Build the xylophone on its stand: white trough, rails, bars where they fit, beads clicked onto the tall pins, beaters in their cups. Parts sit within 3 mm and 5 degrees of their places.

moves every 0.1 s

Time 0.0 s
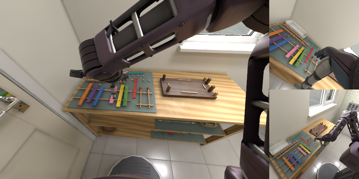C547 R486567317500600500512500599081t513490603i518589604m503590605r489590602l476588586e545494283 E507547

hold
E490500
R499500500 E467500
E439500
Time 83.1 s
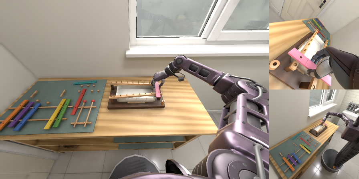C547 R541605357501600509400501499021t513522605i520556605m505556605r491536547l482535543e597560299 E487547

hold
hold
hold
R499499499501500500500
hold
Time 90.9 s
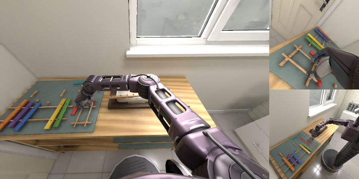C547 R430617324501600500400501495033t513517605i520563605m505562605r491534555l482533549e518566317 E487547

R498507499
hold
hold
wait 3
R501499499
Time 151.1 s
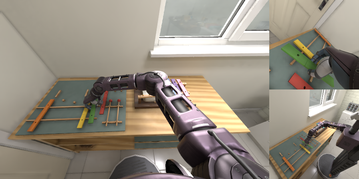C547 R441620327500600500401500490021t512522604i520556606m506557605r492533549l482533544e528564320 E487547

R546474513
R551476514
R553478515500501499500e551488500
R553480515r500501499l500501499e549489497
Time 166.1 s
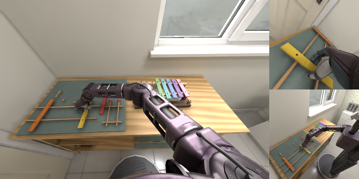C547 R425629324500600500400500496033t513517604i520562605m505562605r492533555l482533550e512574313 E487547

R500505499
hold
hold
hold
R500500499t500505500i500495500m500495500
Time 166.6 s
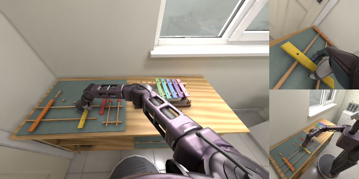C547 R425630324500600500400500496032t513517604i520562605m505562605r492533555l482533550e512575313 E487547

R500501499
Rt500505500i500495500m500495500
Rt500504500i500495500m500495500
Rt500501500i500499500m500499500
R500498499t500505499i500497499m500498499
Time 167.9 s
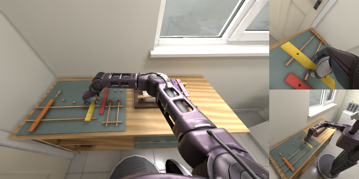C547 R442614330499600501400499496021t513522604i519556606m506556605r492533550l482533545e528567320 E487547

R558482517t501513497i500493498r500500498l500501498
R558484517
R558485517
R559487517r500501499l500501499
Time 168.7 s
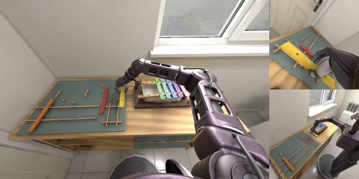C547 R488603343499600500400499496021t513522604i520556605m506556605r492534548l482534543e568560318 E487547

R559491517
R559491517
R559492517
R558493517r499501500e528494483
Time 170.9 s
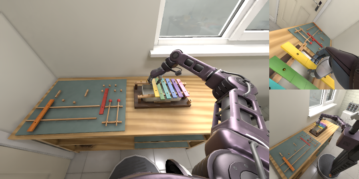C547 R536601358500600500400500496021t513522604i520556605m505556605r491536547l482535542e591560304 E487547

hold
R499502498502501499500
R498506498504501499500
R498509497505501498500
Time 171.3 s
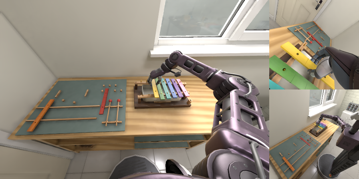C547 R535602358501600503400501497021t513522604i520556605m505556605r491536547l482535542e592560304 E487547

R499510498505501498500
R499509498
R499507499
R499504499
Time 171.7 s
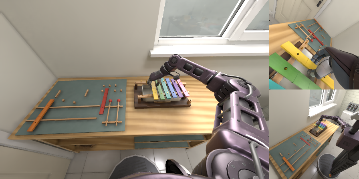C547 R535606358502600506400502498021t513522604i520556605m505556605r491536547l482535542e593561303 E487547

hold
R499500499501500500500
hold
hold
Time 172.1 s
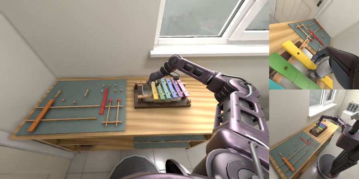C547 R535606358502600507400502498021t513522604i520556605m505556605r491536547l482535542e593561303 E487547

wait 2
R499499499499500500500
R499498499498500500500
R499498500498500500500
R500497500497500500500
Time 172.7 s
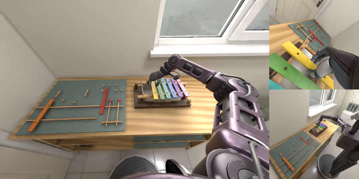C547 R535606358502600505400502498021t513522604i520556605m505556605r491536547l482535542e592561303 E487547

hold
R500498499498499500500
R500499499500499500500
R500500499501499500500
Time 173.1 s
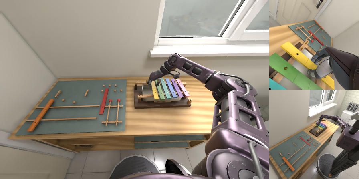C547 R536605358502600503400502497021t513522604i520556605m505556605r491536547l482535542e592561304 E487547

R500501499503500500500
R500501499503500500500
R499500498503500500500
R499500498503500500500
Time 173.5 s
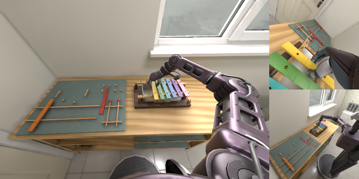C547 R536606358502600506400502497021t513522604i520556605m505556605r491536547l482535542e593561303 E487547

hold
hold
hold
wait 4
R499501500499500500500
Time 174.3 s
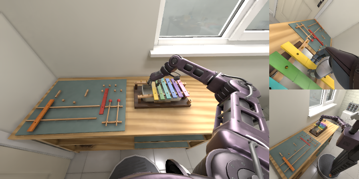C547 R536606358502600508400502497021t513522604i520556605m505556605r491536547l482535542e593561302 E487547

R499503500498500499500e497497503
R499505500496500499500
R499505500496500500500
R500506499496500500500
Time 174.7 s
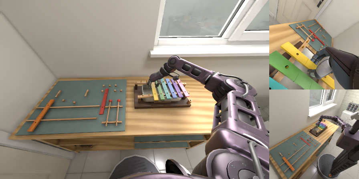C547 R536609358502600503400502497021t513522604i520556605m505556605r491536547l482535542e592561304 E487547

R500504499497500500500
R499502499
Rt502514496i498493498m500494498
hold
hold
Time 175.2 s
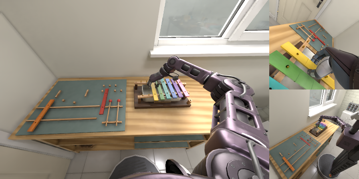C547 R536610358502600501400502497021t513522604i519556605m505556605r491536547l482535542e591562304 E487547

hold
Rt502510498i500495499m500496499
R498500499t501504500i500498500m500499500
R497500499t500499500i500501500m500501500
R497499499t500497500i500503500m500503500
R497493499t500496500i500506500m500505500
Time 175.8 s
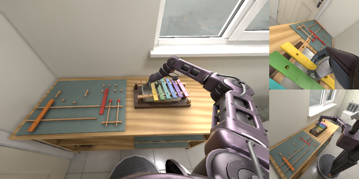C547 R535610358502600501400502497025t513519605i519557605m505557605r491536547l482535542e590562305 E487547

R496486499i500505500
R486482495m500503500
R474483491r500499502l500499501
R458488487m500501500r500499503l500498504
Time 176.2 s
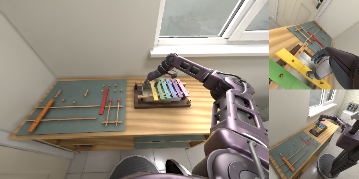C547 R530604357502600501400502497033t513516605i519562605m505561605r491535548l482535543e590560305 E487547

R448492484l500499503
R442497482r500499505l501499505e479498515
R442500481e477498515
R442502481500500501500r500499504l501499503e473500516
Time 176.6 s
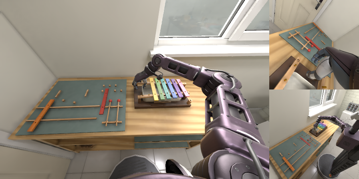C547 R509602350503600501400503497033t513516605i519562605m505562605r491534553l482533548e582560311 E487547

R442504481i501501500r500500502e470501516
R442505482r500500502l500500501
R442505481500500501500l500500501
R443505482
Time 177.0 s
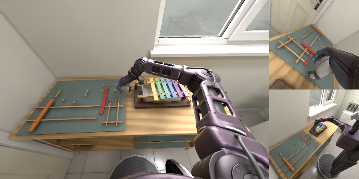C547 R487604343502600500400502497034t513516605i520562605m505562605r491534555l482533550e569560317 E487547

R443507481
R443508482
R442509481e454503507
R442509481e450501505
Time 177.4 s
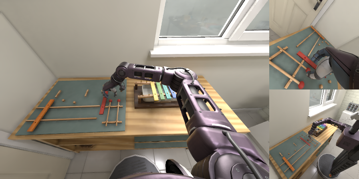C547 R465607337501600500400501497034t513516605i520563605m505562605r491534556l482533550e551562321 E487547

R443510481
R443511482
R444512482500501501500
R447512483
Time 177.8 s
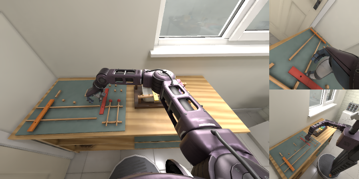C547 R443612330501600500400501497034t513516605i520563605m505562605r491534556l482533550e530564321 E487547

R451513484501500501500
R460514487501500501500
R469513490
R480511493
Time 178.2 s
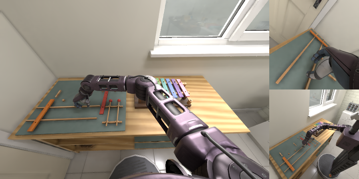C547 R426617325501600500400501497034t513516605i520563605m505562605r491534556l482533550e515568316 E487547

R489508496e489503494
R496505498e496500498
hold
hold
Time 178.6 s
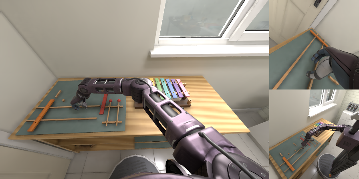C547 R423619324500600500400500497034t513516605i520563605m505562605r491534556l482533550e511568314 E487547

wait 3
R500500499
R501500499
hold
hold
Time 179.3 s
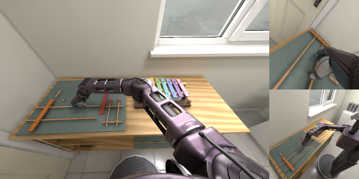C547 R424619324500600500400500497034t513516605i520563605m505562605r491534556l482533550e512568314 E487547

hold
hold
B501506500
B503517500
B506531500
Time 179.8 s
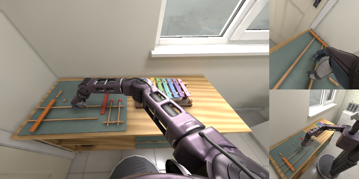C547 R423619324500600500400500497034t513516605i520563605m505562605r491534556l482533550e512568315 E487547

B509543500
B510553500
R498501500 B511559500
B512564500
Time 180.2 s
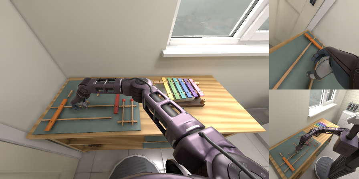C547 R423620324500600500400500497034t513516605i520563605m505562605r491534556l482533550e515568314 E487547

B513566500
B513565501
B512561501
B511556500
